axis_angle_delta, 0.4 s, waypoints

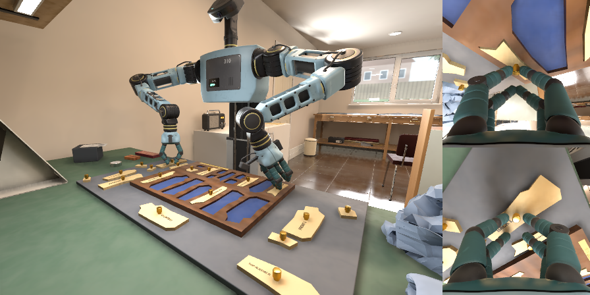R 305 -148 39, 0 0 -100, -76 65 0, 20, tips 18 -19 131, 19 18 131, -19 18 131, -19 -18 131. L 290 366 54, -39 31 -86, -62 -79 -1, 7, tips 19 12 130, 19 -12 130, -19 -6 128, -19 6 128. Base. Camera 866 580 281, -77 -60 -20, -62 79 0

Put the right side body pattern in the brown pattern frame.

right position: 0.0 0.0 0.0; gripper: 0.9; thumb: 0.0 0.7 0.0; index: 0.0 -0.5 0.0; middle: 0.0 -0.5 0.0; ring: 0.0 0.5 0.0
left position: 0.0 0.0 0.1; gripper: 0.9; thumb: 0.0 0.2 0.0; index: 0.0 -0.2 0.0; middle: 0.0 -0.2 0.0; ring: 0.0 0.2 0.0
base: 0.0 0.0 0.0
